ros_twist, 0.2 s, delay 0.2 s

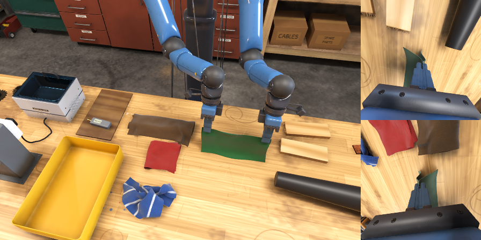R 582 108 998, 26 -3 -97, -96 9 -26, 2. L 602 328 998, 25 -2 -97, 96 -9 25, 2. Camera 1181 131 1799, -61 -13 -78, -16 99 -4

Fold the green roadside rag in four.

right_twist: {linear: {x: 0.073, y: -0.007, z: 0.011}, angular: {x: 0.00, y: -0.02, z: 0.00}}
right_gripper: {position: 0.000}
left_twist: {linear: {x: 0.073, y: -0.006, z: 0.013}, angular: {x: 0.00, y: 0.00, z: 0.00}}
left_gripper: {position: 0.000}
